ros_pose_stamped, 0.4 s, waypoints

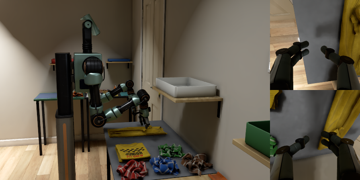R 420 -145 880, 16 31 -94, -18 94 28, 29, tips 0 -23 145, 12 23 146, -12 23 146. L 441 240 875, 16 -9 -98, -20 -98 6, 29, tips 0 23 145, 12 -23 146, -12 -23 146. Base. Camera -44 -1657 1413, 25 95 -18, 97 -25 1
right_pose: {position: {x: 0.4200, y: -0.1446, z: 0.8802}, orientation: {x: -0.077, y: 0.982, z: 0.149, w: 0.092}}
right_gripper: {position: 0.0290}
right_thumb: {thumb_x: 0.0000, thumb_y: -0.0232, thumb_z: 0.1447}
right_index: {index_x: 0.0115, index_y: 0.0227, index_z: 0.1462}
right_middle: {middle_x: -0.0115, middle_y: 0.0233, middle_z: 0.1460}
left_pose: {position: {x: 0.4412, y: 0.2399, z: 0.8752}, orientation: {x: 0.991, y: -0.098, z: 0.084, w: 0.036}}
left_gripper: {position: 0.0291}
left_thumb: {thumb_x: 0.0000, thumb_y: 0.0233, thumb_z: 0.1448}
left_index: {index_x: 0.0115, index_y: -0.0232, index_z: 0.1460}
left_middle: {middle_x: -0.0115, middle_y: -0.0226, middle_z: 0.1461}
base: {forward: 0.0000, left: 0.0000, turn_left: 0.000}

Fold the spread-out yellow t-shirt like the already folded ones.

right_pose: {position: {x: 0.4705, y: -0.1113, z: 0.8607}, orientation: {x: -0.243, y: 0.946, z: 0.180, w: 0.116}}
right_gripper: {position: 0.0313}
right_thumb: {thumb_x: 0.0000, thumb_y: -0.0249, thumb_z: 0.1457}
right_index: {index_x: 0.0115, index_y: 0.0232, index_z: 0.1472}
right_middle: {middle_x: -0.0115, middle_y: 0.0239, middle_z: 0.1468}
left_pose: {position: {x: 0.4915, y: 0.1838, z: 0.8629}, orientation: {x: 0.938, y: -0.333, z: 0.081, w: 0.050}}
left_gripper: {position: 0.0311}
left_thumb: {thumb_x: 0.0000, thumb_y: 0.0248, thumb_z: 0.1458}
left_index: {index_x: 0.0115, index_y: -0.0238, index_z: 0.1468}
left_middle: {middle_x: -0.0115, middle_y: -0.0233, middle_z: 0.1469}
